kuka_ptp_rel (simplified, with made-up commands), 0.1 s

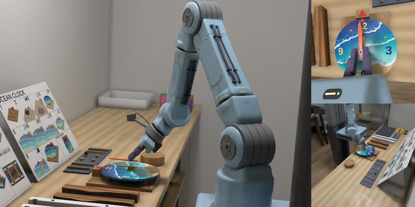R joints 55 34 3 132 93 41 10, 410 -280 86, 66 9 -74, 12 -99 -1, 13. Torso joints 506. Base. Camera 118 1311 534, 14 -98 -17, -99 -15 5

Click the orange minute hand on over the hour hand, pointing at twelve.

PTP_REL {A1 -0.22, A2 0.24, A3 -0.17, A4 0.20, A5 1.16, A6 0.10, A7 -0.83}
GRIP(0.2)
